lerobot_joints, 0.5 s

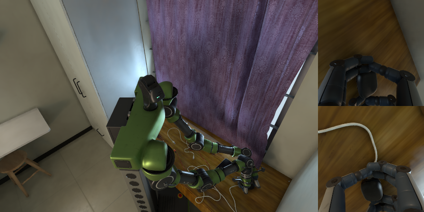R joints -30 33 54 -34 -101 -71, 589 11 5, -2 5 -100, -15 99 6, 0, tips 0 -6 128, 12 1 127, -12 10 132. L joints -6 26 58 68 -66 77, 687 16 18, 31 -39 -86, 6 -90 43, 0, tips 0 4 126, 12 -4 130, -12 -5 131. Torso joints 598. Base. Camera 192 -611 1279, -15 76 -64, 99 11 -9
{"right_j1.pos": -30.1, "right_j2.pos": 33.3, "right_j3.pos": 53.9, "right_j4.pos": -34.3, "right_j5.pos": -100.8, "right_j6.pos": -71.1, "right_grip.pos": 0, "right_thumb_x.pos": 0.0, "right_thumb_y.pos": -6.3, "right_thumb_z.pos": 127.7, "right_index_x.pos": 11.5, "right_index_y.pos": 0.6, "right_index_z.pos": 127.3, "right_middle_x.pos": -11.5, "right_middle_y.pos": 9.9, "right_middle_z.pos": 131.5, "left_j1.pos": -5.8, "left_j2.pos": 25.7, "left_j3.pos": 57.9, "left_j4.pos": 68.2, "left_j5.pos": -65.8, "left_j6.pos": 76.7, "left_grip.pos": 0, "left_thumb_x.pos": 0.0, "left_thumb_y.pos": 4.0, "left_thumb_z.pos": 125.7, "left_index_x.pos": 11.5, "left_index_y.pos": -3.9, "left_index_z.pos": 129.9, "left_middle_x.pos": -11.5, "left_middle_y.pos": -5.0, "left_middle_z.pos": 131.4, "t1.pos": 597.5, "forward.pos": 0.0, "left.pos": 0.0, "turn_left.pos": 0.0}

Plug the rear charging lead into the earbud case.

{"right_j1.pos": -29.9, "right_j2.pos": 34.4, "right_j3.pos": 52.7, "right_j4.pos": -34.4, "right_j5.pos": -100.0, "right_j6.pos": -70.7, "right_grip.pos": 0, "right_thumb_x.pos": 0.0, "right_thumb_y.pos": 7.6, "right_thumb_z.pos": 117.7, "right_index_x.pos": 11.5, "right_index_y.pos": -4.3, "right_index_z.pos": 123.3, "right_middle_x.pos": -11.5, "right_middle_y.pos": -6.3, "right_middle_z.pos": 122.2, "left_j1.pos": -6.0, "left_j2.pos": 24.7, "left_j3.pos": 58.8, "left_j4.pos": 68.1, "left_j5.pos": -66.1, "left_j6.pos": 77.6, "left_grip.pos": 0, "left_thumb_x.pos": 0.0, "left_thumb_y.pos": 2.7, "left_thumb_z.pos": 125.5, "left_index_x.pos": 11.5, "left_index_y.pos": -2.4, "left_index_z.pos": 129.5, "left_middle_x.pos": -11.5, "left_middle_y.pos": -0.6, "left_middle_z.pos": 128.4, "t1.pos": 597.5, "forward.pos": 0.1, "left.pos": -0.1, "turn_left.pos": 0.0}
